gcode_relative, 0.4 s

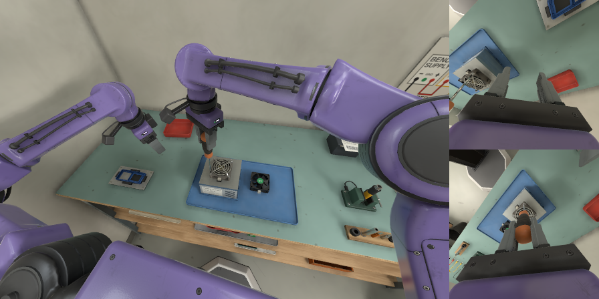R 423 162 296, -1 0 -100, 49 87 0, 29. L 430 366 213, 17 -12 -98, 57 82 0, 56. Base. Head 16 50. Camera 124 22 647, 62 18 -77, 28 -96 0

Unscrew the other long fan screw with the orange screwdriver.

T1 G91 G1 X1.2 Y0.8 Z-1.2 A-0.2 B-0.1 C48.3 S18.5
